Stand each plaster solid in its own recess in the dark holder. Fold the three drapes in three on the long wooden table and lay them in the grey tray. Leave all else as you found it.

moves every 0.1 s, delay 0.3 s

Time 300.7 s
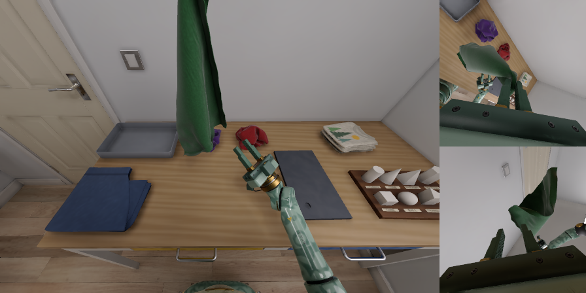C546 R517586336439448559430500428035e563617232 L490492340539579548569440542011e415483278 E500546

hold
R498498502500501500500
R494496505500502500496
R490494508500503500500
R488493511500503499500
R487492513500504500500
R488493513500504500496
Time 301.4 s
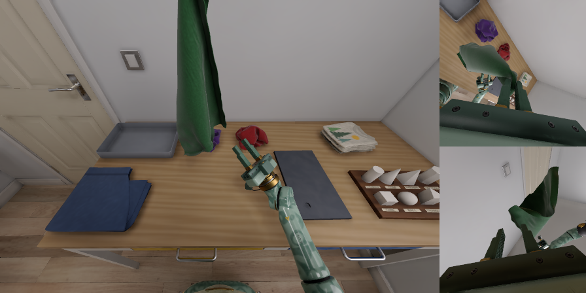C546 R515585337440448561429500430031e561617233 L490492340539579548569440542011e414483278 E500546

R488492512500503500500
R488491512500502499500
R488490512
R489491512500501500500
R490491510
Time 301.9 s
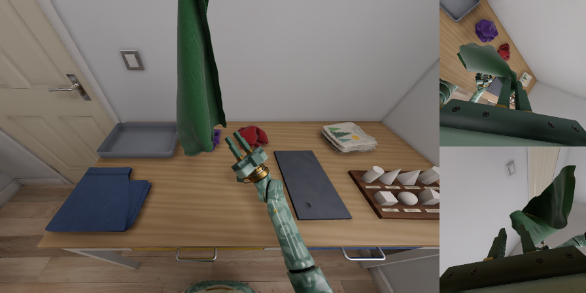C546 R508581344444448564425500434027e554616239 L490492340539579548569440542011e415483278 E500546

R492492508
R494494507
R496496505
R498497502
hold
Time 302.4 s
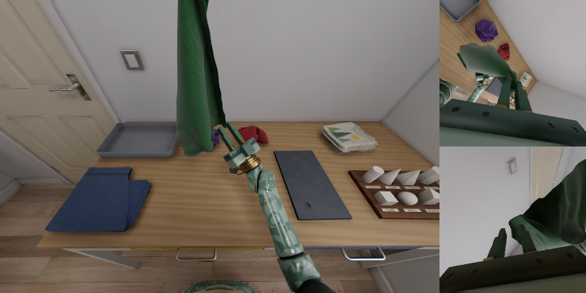C546 R503576350444448564424500435027e551615245 L490492340539579548569440542011e415483278 E500546

hold
hold
R500500500500500500490
hold
R500499499
R500499499
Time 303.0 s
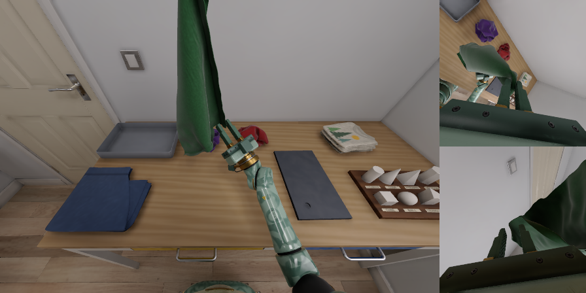C546 R502576351444448564424500435027e551615246 L490492340539579548569440542011e414483278 E500546

R500499499500500500492
hold
hold
R500500500
R500500500500500500491
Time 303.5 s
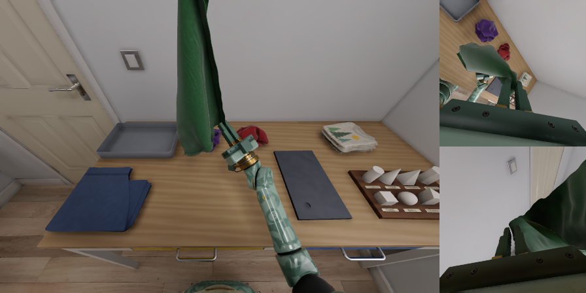C546 R502576351444448564424500435009e551615246 L490492340539579548569440542011e414483278 E500546

hold
hold
hold
hold
hold
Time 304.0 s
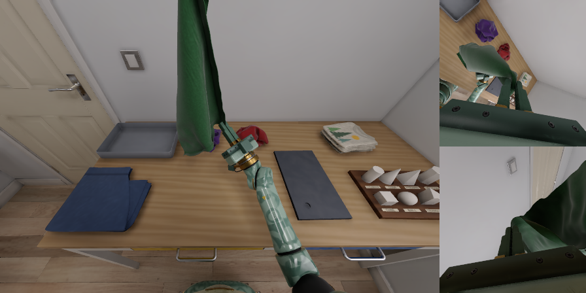C546 R502576351444448565424500435002e551615246 L490492340539579548569440542011e414483278 E500546

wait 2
R500498499502501497500 L498501499500502501500
R501496499503503492500 L495503498501504501500
R501493499505504488500 L492505498501506502500
R501492498507505485500 L489506499502508503500
R501491498508506483500 L489507499502509503500
R502491498508506482500 L489507498502509502500
R502491498508505482500 L489507498501510502500
R502491497508504483500 L489507498501510503500
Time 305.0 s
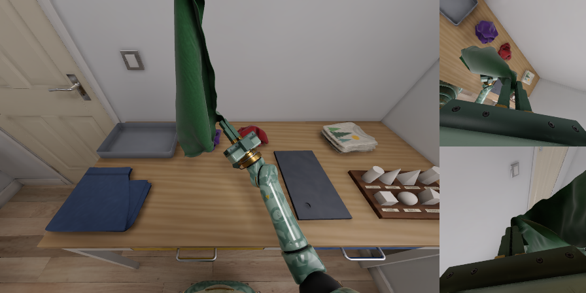C546 R503573351439454564422520441002e559614248 L486495339541579546574442533011e409487279 E500546

R501492498508504483500 L489507499502509503500
R500492498508503483500 L490508499502509502500
R500492497508503485500e544476524 L491507498502508502500
R501493498507502487500e516491509 L493506498502507502500
R501493498507502488500e493504498 L493505498502506501500
